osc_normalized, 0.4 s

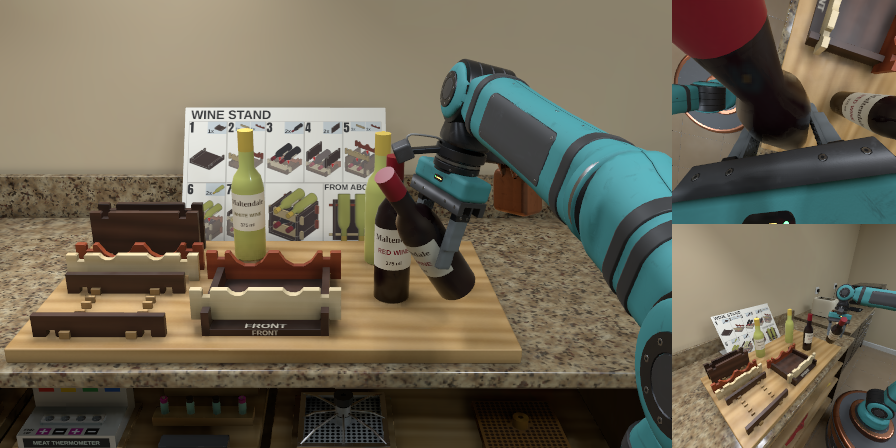R 406 43 1064, 1 25 -97, 95 30 9, 60. Camera -464 342 1450, 92 -17 -36, -19 -98 0

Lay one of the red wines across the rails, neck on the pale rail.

[0.017, 0.345, -0.051, -0.291, -0.176, 0.317, 0.10]
